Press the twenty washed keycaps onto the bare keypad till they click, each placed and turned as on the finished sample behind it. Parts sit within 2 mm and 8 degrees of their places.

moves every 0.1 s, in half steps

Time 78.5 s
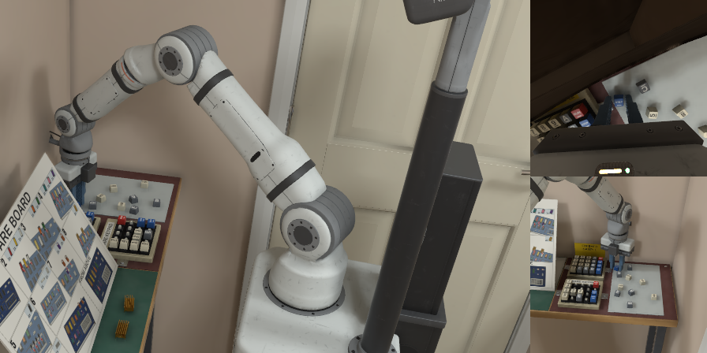C531 R415750597500600500536500593024e476630561

hold
R500500500500500500476
hold
hold
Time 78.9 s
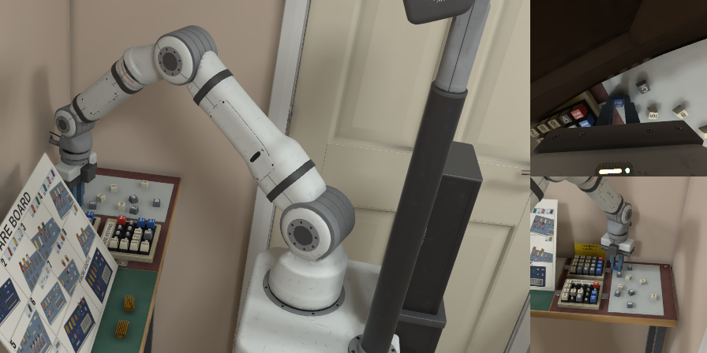C531 R415750597500600500536500593018e476630561

hold
hold
hold
R502480501
R504460499
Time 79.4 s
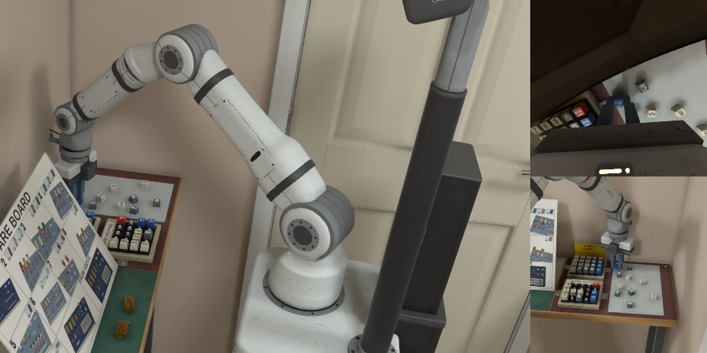C531 R415747597500600500535500593017e477629561

R517450492500496500500
R532452484500490500500
R559466473500484500500
R585482464500476500500
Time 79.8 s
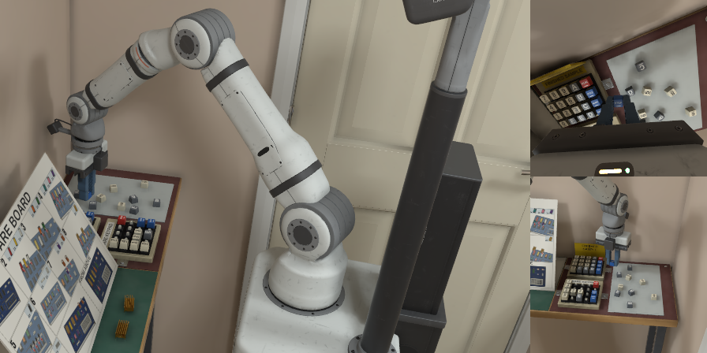C531 R425739593500600500526500596017e484619557

R597494459500474500500
R595498458498474499500
R587500462499476498500
R576502467501478498500
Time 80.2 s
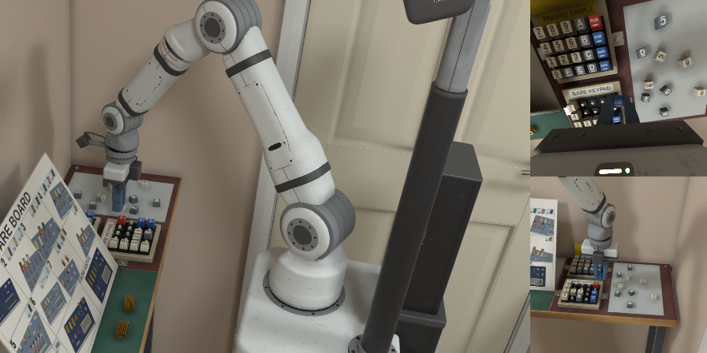C531 R445738584500600500508500600017e494609553

R555508476500484500500
R533514484500492500500
R514510494
R502502499501498498500
